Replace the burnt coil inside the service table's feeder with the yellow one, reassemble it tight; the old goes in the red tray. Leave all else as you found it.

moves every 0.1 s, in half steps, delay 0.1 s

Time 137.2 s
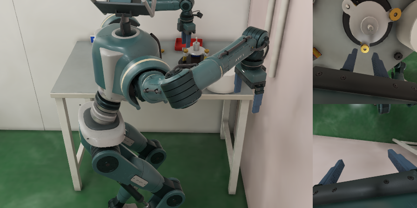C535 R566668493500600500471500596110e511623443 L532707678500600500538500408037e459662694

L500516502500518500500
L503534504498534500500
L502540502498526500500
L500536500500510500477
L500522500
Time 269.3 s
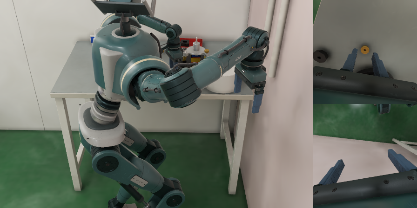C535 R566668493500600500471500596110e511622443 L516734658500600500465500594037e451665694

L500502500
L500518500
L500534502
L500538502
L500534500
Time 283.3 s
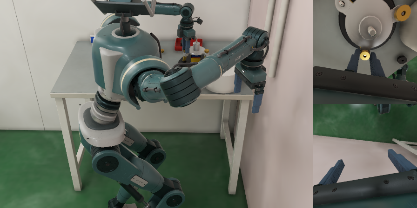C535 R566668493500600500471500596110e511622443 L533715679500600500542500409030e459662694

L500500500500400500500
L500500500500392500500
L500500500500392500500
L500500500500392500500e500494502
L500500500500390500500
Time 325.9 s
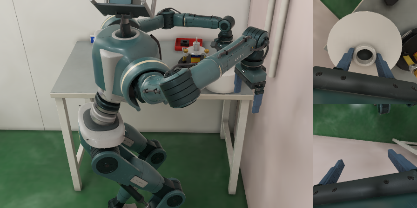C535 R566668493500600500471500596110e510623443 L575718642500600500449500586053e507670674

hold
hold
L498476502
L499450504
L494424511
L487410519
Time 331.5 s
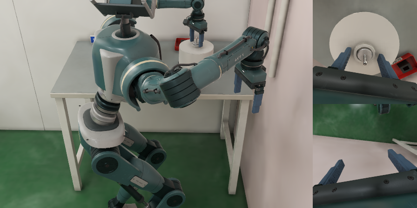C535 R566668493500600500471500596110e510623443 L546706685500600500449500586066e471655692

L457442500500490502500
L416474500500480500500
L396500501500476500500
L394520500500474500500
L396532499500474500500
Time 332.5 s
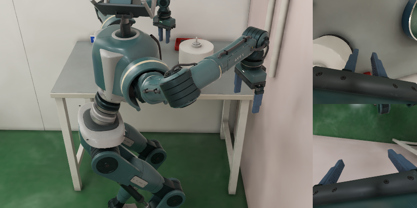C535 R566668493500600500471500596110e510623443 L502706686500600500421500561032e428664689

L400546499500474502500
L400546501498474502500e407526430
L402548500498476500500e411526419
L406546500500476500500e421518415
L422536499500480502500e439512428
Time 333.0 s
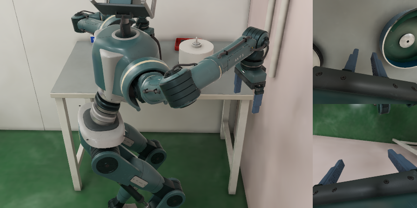C535 R566668493500600500471500596110e510623443 L475719685500600500409501541032e401673670

L447524500500486502500
L474514501
L492504500500498500500
L500500500
hold
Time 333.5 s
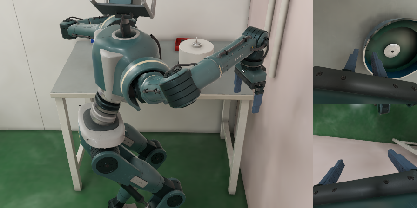C535 R566668493500600500471500596110e510623443 L462725685500600500405500530032e392674658

L500502500
L500516500
L502532500
L502540500
L500540500e502508500
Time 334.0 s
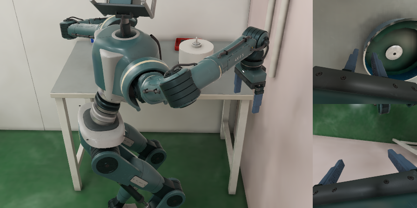C535 R566668493500600500471500596110e510623443 L462730685500600500405500530032e392674659

L500536500
L500530500
L500518500
hold
L500500500
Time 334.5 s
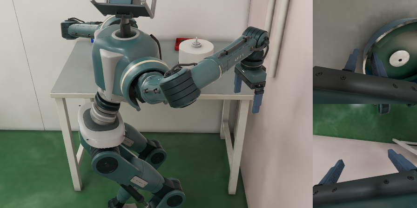C535 R566668493500600500471500596110e510623443 L462738685500600500405500530032e392675659

L500500500500500500468
hold
hold
hold
hold
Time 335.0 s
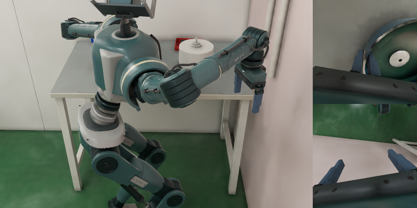C535 R566668493500600500471500596110e510623443 L462738685500600500405500530008e392675659

hold
hold
hold
L500476500
L504450499e500498502
L518436499e514498522
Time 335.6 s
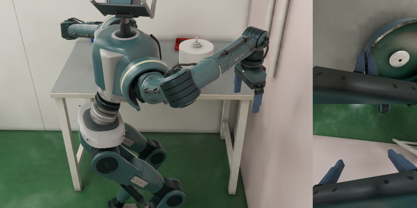C535 R566668493500600500471500596110e510623443 L463737685502600499405502530004e392675658

L540432498e531494547
L567436497e555486573
L587442496e574482588
L597444494e586476589
L597446494e595474582
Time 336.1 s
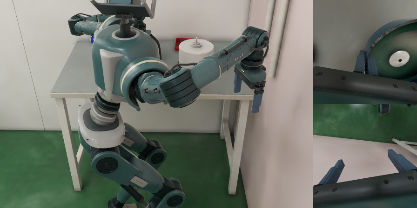C535 R566668493500600500471500596110e510623443 L477720684502600499404502530004e402673671

L595444494
L597444494
L595444494
L597442494
L597444494503500504500
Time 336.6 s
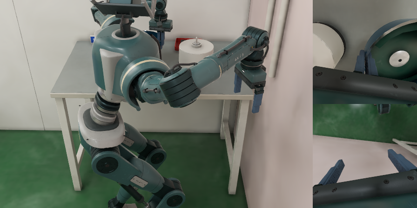C535 R566668493500600500471500596110e510623443 L503706683501600499405502530004e429664689

L597444494
L595444494
L595446494e604456500
L599454495e606456492
L603462495e609462483
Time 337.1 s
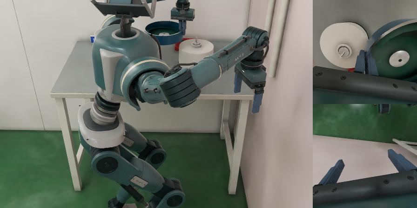C535 R566668493500600500471500596110e510623443 L530691681501600499404502530004e457654694

L606476492e607466473
L607486494e607472465
L607490496e606478457
L599496493
L566514495
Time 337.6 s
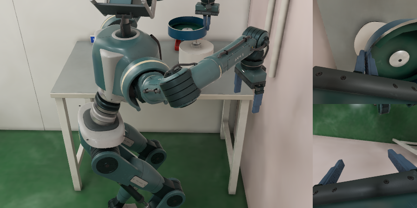C535 R566668493500600500471500596110e510623443 L560686679502600499405502530004e486646686

L531530500
L505522505
hold
hold
L496494499503500507500
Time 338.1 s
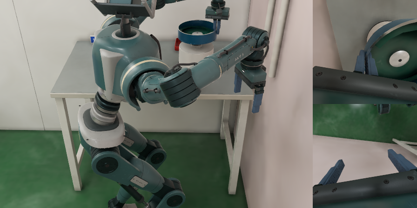C535 R566668493500600500471500596110e510623443 L570691679502600499405503530004e494647682

hold
L498494500503500507500
L496498499504500509500
L495502497504500511500
L496506499
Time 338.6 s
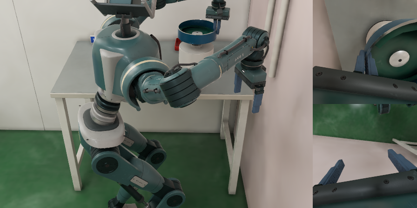C535 R566668493500600500471500596110e510623443 L570691678500600500405500530004e495647681

L496506501
L496504501
L498504500
L498504498
L496504499
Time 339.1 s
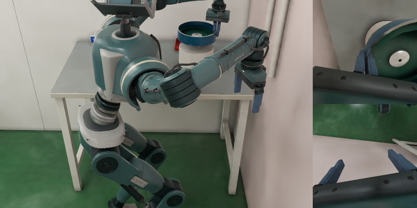C535 R566668493500600500471500596110e510623443 L570694678498600501404498530004e496648681

L496504499
L498504498
L498504498
L498504498
L498506500
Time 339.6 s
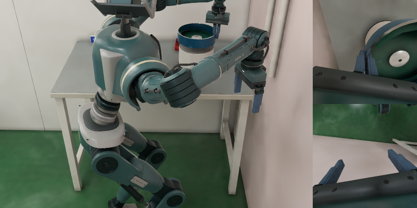C535 R566668493500600500471500596110e510623443 L570697678498600501404498530004e496650682

L498506500502500508500
L496504499
L498504498503500506500
L498504500
L496504499
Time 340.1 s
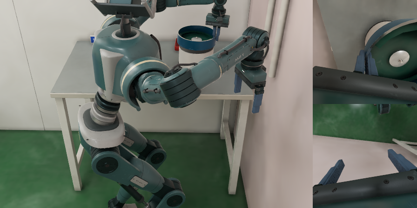C535 R566668493500600500471500596110e510623443 L570700678498600501404498529004e496651682

hold
hold
hold
L498502500500500498514
hold
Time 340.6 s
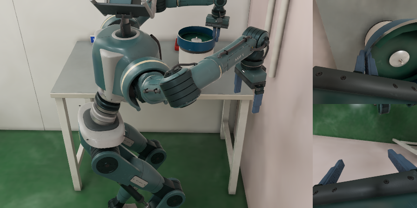C535 R566668493500600500471500596110e510623443 L569701678497600501404497529004e496651682

hold
hold
L500498500500500502500
L500478500
L500458498500500500536e501478496
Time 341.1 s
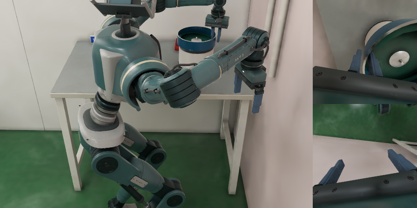C535 R566668493500600500471500596110e510623443 L569701678498600501404498530018e495651682

L494446491e495472497
L488446480500498498500e490474500
L472464459500496498500
L455486435500496500500
L447496423500494500500
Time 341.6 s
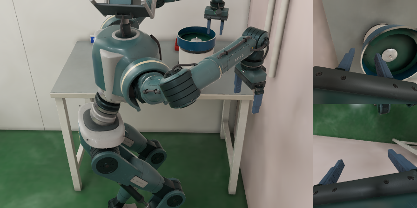C535 R566668492500600500471500596110e510623443 L566689673499600501404499528054e493646683

L443500417498494500500
L443508417498494500500
L443516417498494500500e485498507
L448532422498494502500e491504506
L454552431498494502500e497512505
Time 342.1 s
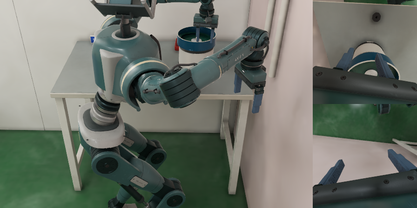C535 R566668493500600500471500596110e510623443 L551691651499600501403499523054e486646686

L460570440498494500500e499518504
L464580450498494500500
L472586459498494500500
L478590468498494500500
L486594482500494500500
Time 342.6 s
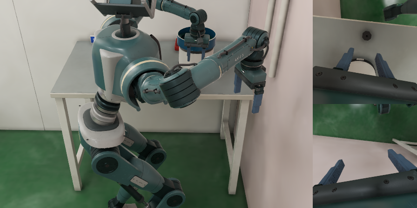C535 R566668493500600500471500596110e510623443 L540710636499600501401499517054e487651687

L495592495500494500500
L500574498e506524501
L500550500
L500524500
L500508500500498500500
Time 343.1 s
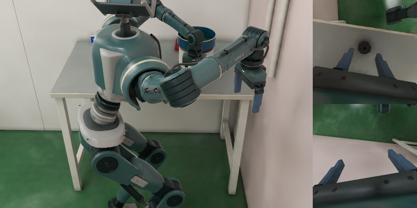C535 R566668493500600500471500596110e510622443 L539731634498600501401498513054e489659686

hold
hold
L502518500500496498500
L502536500497492496500
L500542500497494496500
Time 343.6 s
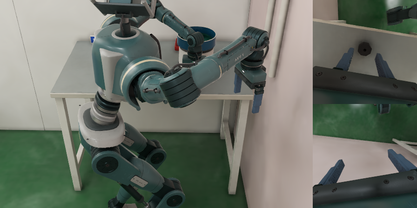C535 R566668492500600500471500596110e510623443 L539734633499600501401499511054e490661686

L500536500
L500520498
L500506500
hold
L500500500500500500472
hold
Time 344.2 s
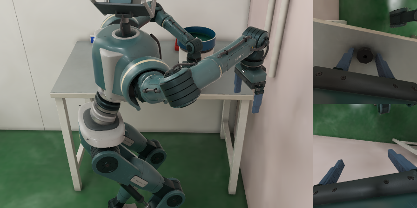C535 R566668493500600500471500596110e510623443 L539741633501600500400501508054e490664686

hold
hold
hold
hold
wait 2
L500480500
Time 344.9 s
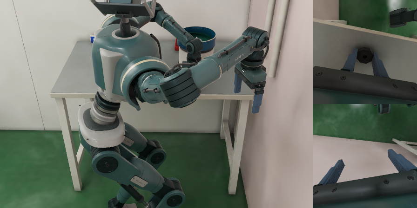C535 R566668493500600500471500596110e510623443 L539741633501600500400501508036e490665686

L500460500
L500442500
L500428502e492466502
L500412502e490454502
L500400502500498502500
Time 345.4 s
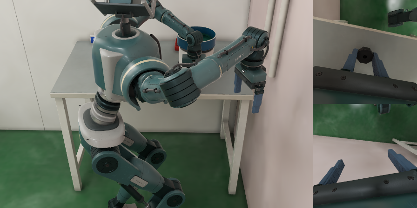C535 R566668493500600500471500596110e510623443 L539729633501600499400501508036e488659687

L503400516500488502500
L506406531500478500500
L509412547502470500500
L509418559502462502500
L511424567500458502500
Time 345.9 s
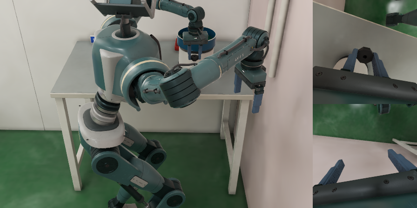C535 R566668493500600500471500596110e510623443 L540703640501600500400501494036e482649688

L510434575500458500500
L513460587502458500500e469492508
L515484599502458500500e473498507
L514494603502460500500e479504506
L514496603502460500500e485506505
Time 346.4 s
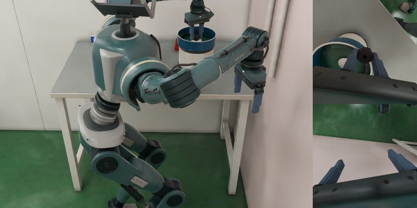C535 R566668492500600500471500596110e510623443 L543688662500600500411500455036e474647690

L515504599502458500500e494508503
L513516587502458500500e498508502
L506532554500464500500e498510502
L501540518500476500500e496512503
L500528502502490500500e494504501
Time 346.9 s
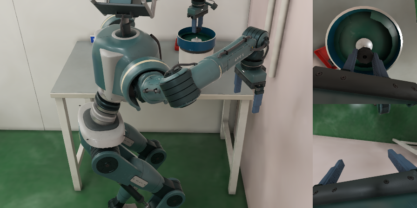C535 R566668493500600500471500596110e510623443 L546691686500600499434500424036e472649691

Le498502500
L500500498500500500500
L500500498
hold
L502504498500496500500
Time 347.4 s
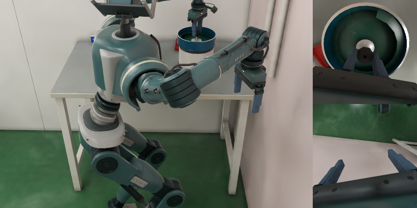C535 R566668493500600500471500596110e510623443 L546695686500600500438500421036e472650691

L500508498500492500500
L500510500500494500500
L500510500
L500510500
L500510500
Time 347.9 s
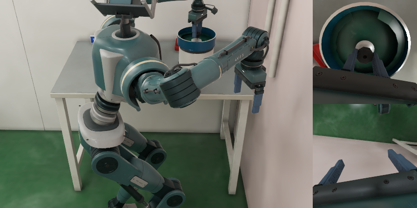C535 R566668493500600500471500596110e510623443 L546697686500600500441500419036e472650691

L500510500
L500508500
L500506500
hold
hold
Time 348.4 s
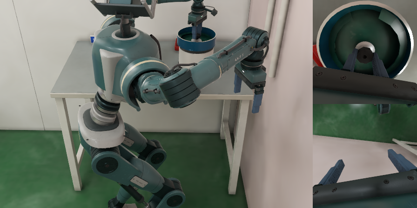C535 R566668492500600500471500596110e510623443 L546699686500600500441500419036e472651692

L500504500500544500500
L500504500500590500500
L500504500500606500500e498500500
L500504500500610502500
L500504500500610502500
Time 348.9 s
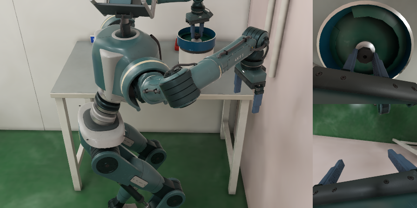C535 R566668492500600500471500596110e510623443 L546699686501600500405501469036e471651692

L500504500500610502500
L500504500500608502500e500500500
L500504500500608502500
L498504500500608502500
L498504500500608502500
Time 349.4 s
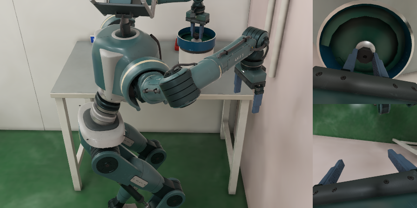C535 R566668492500600500471500596110e510623443 L546699686501600500424501565036e472652692

L498504500500608502500e504500499
L498504500500608502500
L498504500500610502500
L498504500500610502500e502500500
L498504500502608502500
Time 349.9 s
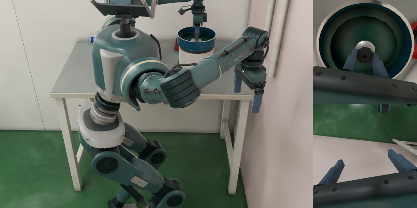C535 R566668492500600500471500596110e510623443 L546699686501600499516501599036e472653692

L498504500502608502500
L498504500502608502500
L498504500502608502500e502500500
L498504500502608502500
L498504500502610502500
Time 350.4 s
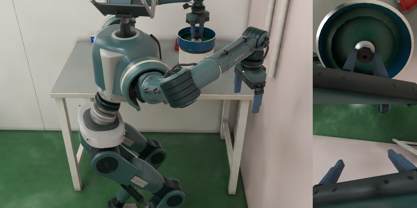C535 R566668492500600500471500596110e510623443 L546699686500600499593500538036e472653692

L498504500502608500500e500498500
L498504500502608500500
L500504500502608500500
L500504500502608500500
L500504500500608500500e498500500
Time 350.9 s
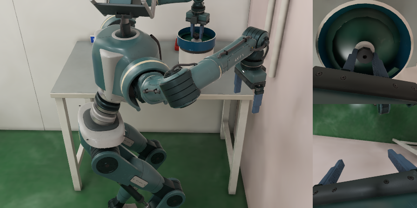C535 R566668493500600500471500596110e510623443 L546699686500600500581500441036e472654692

L500504500500602500500
L500504500500564500500
hold
hold
hold
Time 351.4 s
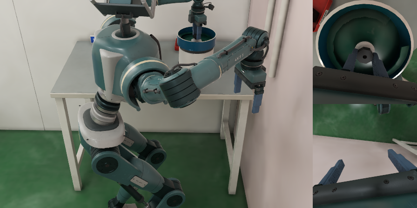C535 R566668493500600500471500596110e510623443 L546699686500600500534500406036e472654692

L500500500
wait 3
L500502500500478500513
L500504500502450500500
L500504500502424500500
L500500500500404500500
L500500500500394500500e502496500
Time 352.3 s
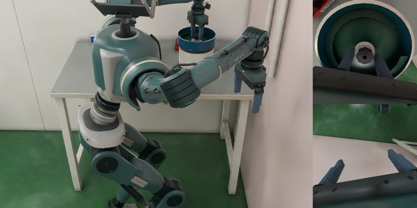C535 R566668493500600500471500596110e510623443 L546700686500600500564500423049e472654692

L500500500500392500500
L500500500502392498500
L500500500502392500500e498494498
L500500500500392500500
L500498500500392498500
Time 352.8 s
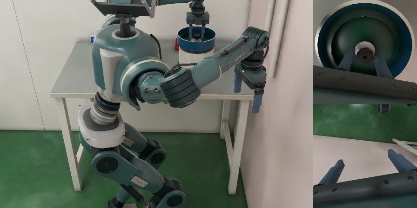C535 R566668493500600500471500596110e510623443 L546700686500600500599500514049e472654692

L500500500500394500500
L500502500500394500500
L500500500500392500500e498494500
L500498500500392500500
L500498500500392498500
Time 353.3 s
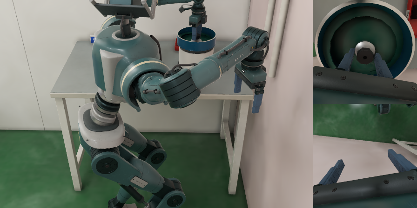C535 R566668493500600500471500596110e510623443 L546699686500600500539500592049e472653692

L500502500500392500500
L500500500500392500500e502496500
L500500500500392500500
L500500500502392498500
L500500500502394500500e496492499
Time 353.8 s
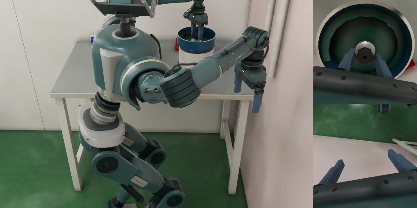C535 R566668492500600500471500596110e510623443 L546699686500600500441500581049e472653692

L500500500500392500500
L500498500500392498500
L500500500500394498500
L500500500500404500478
L500500500500460500500
